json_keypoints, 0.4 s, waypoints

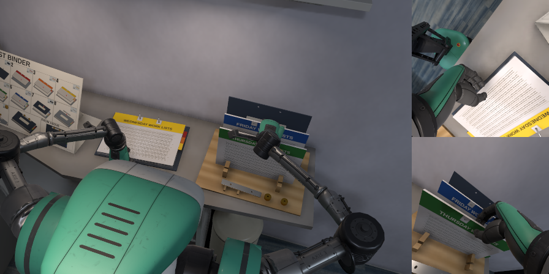R 579 -206 1071, 26 -1 -97, 97 -5 26, 14, tips 15 32 124, 23 61 126, 7 61 126, -10 40 66, -21 39 59. L 507 270 903, 70 -11 -71, 70 -10 71, 13, tips 15 -33 125, 21 -62 125, 4 -60 125, -13 -62 122, -28 -63 109. Base. Camera -248 -171 2050, 62 12 -77, 25 -97 5
{"right": {"points": [548.7, -204.6, 1187.0, 563.1, -205.4, 1066.6, 595.8, -207.0, 1075.3], "thumb": [15.0, 32.4, 124.4], "index": [23.4, 61.4, 125.9], "middle": [6.6, 61.3, 125.7], "ring": [-10.1, 40.0, 66.1], "little": [-20.9, 39.1, 59.3]}, "left": {"points": [422.8, 283.4, 988.2, 518.3, 268.6, 915.0, 494.8, 271.8, 891.4], "thumb": [14.7, -32.6, 124.6], "index": [20.7, -61.6, 125.3], "middle": [3.9, -60.5, 125.3], "ring": [-12.5, -62.4, 121.6], "little": [-27.6, -63.2, 109.3]}, "base": [0.0, 0.0, 0.000]}

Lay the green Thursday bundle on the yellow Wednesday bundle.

{"right": {"points": [548.8, -204.6, 1182.5, 563.5, -205.4, 1062.3, 595.8, -207.0, 1070.9], "thumb": [15.2, 32.7, 124.6], "index": [23.4, 61.3, 125.9], "ring": [-10.2, 40.0, 66.3], "little": [-21.4, 39.3, 58.6]}, "left": {"points": [367.2, 284.0, 1013.4, 478.1, 268.3, 967.3, 462.0, 270.4, 939.3], "thumb": [14.7, -32.9, 124.6], "index": [20.7, -60.8, 125.1], "middle": [3.9, -60.2, 125.2], "ring": [-12.5, -61.1, 121.9], "little": [-27.1, -62.7, 109.3]}}
